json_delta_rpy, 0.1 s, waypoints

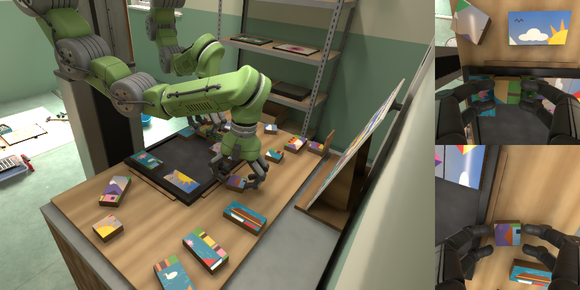R 605 -69 880, 0 0 -100, 95 30 0, 47, tips 18 -32 131, 18 32 130, -18 32 130, -18 -31 130. L 391 58 894, 0 0 -100, 100 0 0, 38, tips 18 27 130, 18 -27 130, -18 -27 130, -18 26 130. Base. Camera 858 -512 1323, -49 68 -55, 79 61 5

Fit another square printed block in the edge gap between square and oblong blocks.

{"right": {"position": {"x": 0.2, "y": 0.5, "z": -7.0}, "rotation": {"roll": 0.0, "pitch": -0.1, "yaw": -0.4}, "thumb": {"thumb_x": 0.0, "thumb_y": 0.0, "thumb_z": -0.9}, "index": {"index_x": 0.0, "index_y": 0.2, "index_z": 0.0}, "middle": {"middle_x": 0.0, "middle_y": -0.5, "middle_z": 0.0}, "ring": {"ring_x": 0.0, "ring_y": 0.5, "ring_z": 0.0}}, "left": {"position": {"x": -0.8, "y": 2.2, "z": -9.6}, "rotation": {"roll": -0.1, "pitch": -0.2, "yaw": 0.2}, "grip": 0.18, "thumb": {"thumb_x": 0.0, "thumb_y": -4.8, "thumb_z": -1.9}, "index": {"index_x": 0.0, "index_y": 6.6, "index_z": -2.2}, "middle": {"middle_x": 0.0, "middle_y": 7.1, "middle_z": -2.4}, "ring": {"ring_x": 0.0, "ring_y": -6.3, "ring_z": -2.2}}, "base": {"forward": -0.7, "left": 0.0, "turn_left": 0.0}}
